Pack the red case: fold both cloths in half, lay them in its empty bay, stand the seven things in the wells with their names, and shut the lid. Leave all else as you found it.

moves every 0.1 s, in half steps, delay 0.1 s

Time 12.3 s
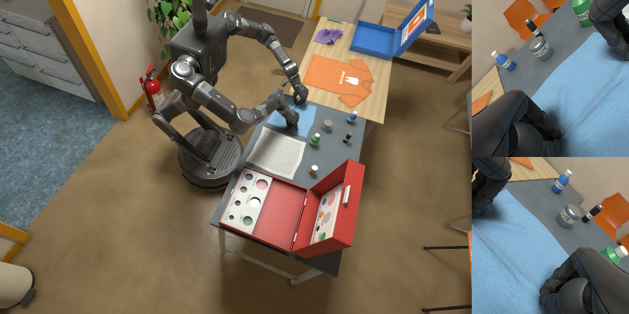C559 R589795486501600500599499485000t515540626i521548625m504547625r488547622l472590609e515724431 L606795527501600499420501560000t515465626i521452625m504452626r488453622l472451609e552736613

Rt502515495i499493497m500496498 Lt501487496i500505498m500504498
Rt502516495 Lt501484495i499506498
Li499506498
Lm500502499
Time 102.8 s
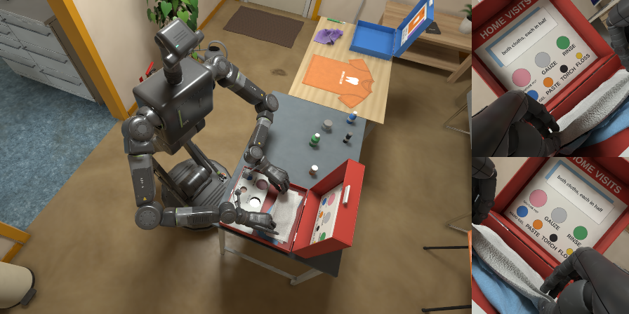C559 R546785335550586493585449487005t515531624i521551626m504552626r488547622l472590609e422751337 L563784376542585469432552551001t515461624i521442626m504446626r487451621l473449610e547750481

hold
hold
hold
hold
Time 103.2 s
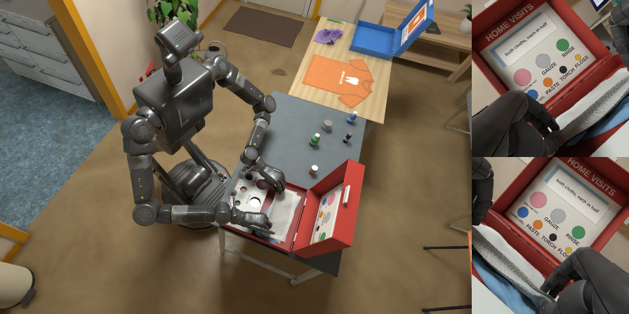C559 R544786336553585492584447487005t515531624i521551626m504552626r488547622l472590609e420754339 L562786377544584467433555550001t515461624i521442626m504446626r487451621l473449610e546751481

hold
L504486499501500502500
L510478497503498503500e514484491
L518472493504498505500
L519478492504498505500
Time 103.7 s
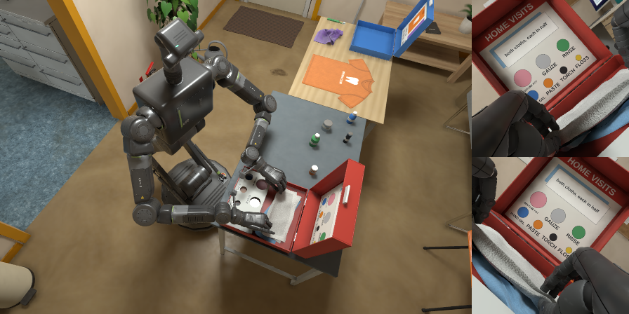C559 R544786336553585492584447487005t515531624i521551626m504552626r488547622l472590609e420754339 L563783376543585469432553550001t515461624i521442626m504446626r487451621l473449610e548749480

L519490492504498505500
L516504492
L513516494
L506522498
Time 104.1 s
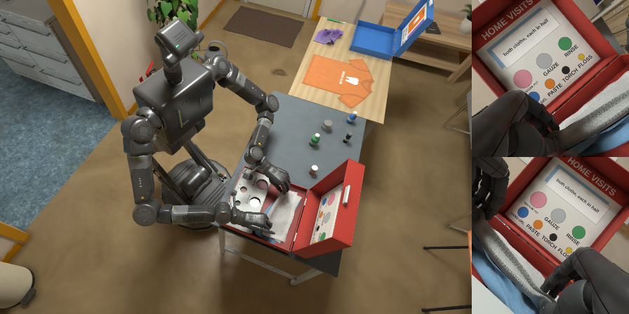C559 R544786336553585492584447487005t515531624i521551626m504552626r488547622l472590609e420754339 L567783374541586471430550551001t515461624i521442626m504446626r487451621l473449610e549748478

hold
L498506501
hold
hold
